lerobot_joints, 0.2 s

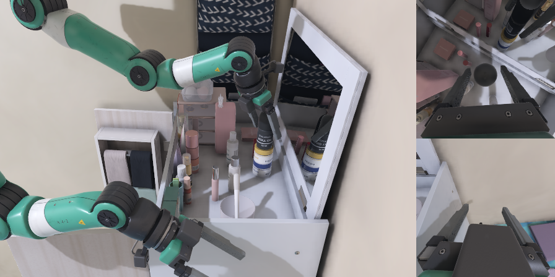R joints 0 12 98 0 -53 0, 534 -200 1192, 84 0 -54, 0 -100 0, 80. L joints -6 57 55 161 95 46, 574 216 1263, 31 30 -90, 70 -71 0, 70. Torso joints 567. Base. Camera 553 -594 1707, -15 85 -51, 99 17 0
{"right_j1.pos": 0.0, "right_j2.pos": 12.4, "right_j3.pos": 97.7, "right_j4.pos": 0.0, "right_j5.pos": -52.8, "right_j6.pos": 0.0, "right_grip.pos": 100, "left_j1.pos": -6.4, "left_j2.pos": 56.9, "left_j3.pos": 55.3, "left_j4.pos": 160.7, "left_j5.pos": 95.2, "left_j6.pos": 46.3, "left_grip.pos": 88, "t1.pos": 566.8, "forward.pos": 0.0, "left.pos": 0.0, "turn_left.pos": 0.0}

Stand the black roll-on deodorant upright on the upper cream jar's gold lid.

{"right_j1.pos": 0.0, "right_j2.pos": 12.4, "right_j3.pos": 97.7, "right_j4.pos": 0.0, "right_j5.pos": -52.8, "right_j6.pos": 0.0, "right_grip.pos": 100, "left_j1.pos": -8.4, "left_j2.pos": 55.0, "left_j3.pos": 62.9, "left_j4.pos": 159.3, "left_j5.pos": 100.7, "left_j6.pos": 45.9, "left_grip.pos": 100, "t1.pos": 566.8, "forward.pos": -0.2, "left.pos": -0.1, "turn_left.pos": 0.0}
